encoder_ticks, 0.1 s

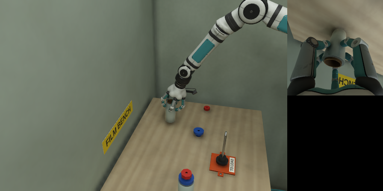R joints 35 62 82 0 15 -72, 621 -390 909, 28 -20 -94, 78 62 10, 53, tips 0 -35 146, 34 -11 147, 20 27 146, -20 28 146, -33 -11 146. Torso joints 858. Base. Camera 831 764 1675, -4 -86 -51, -99 9 -6
2444,2756,2987,2046,2222,1229,53,0,-35,146,34,-11,147,20,27,146,-20,28,146,-33,-11,146,858,0,0,2048

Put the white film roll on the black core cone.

2437,2703,3041,2043,2221,1233,38,0,-22,141,16,-5,139,9,12,139,-8,12,138,-16,-5,139,858,0,0,2048
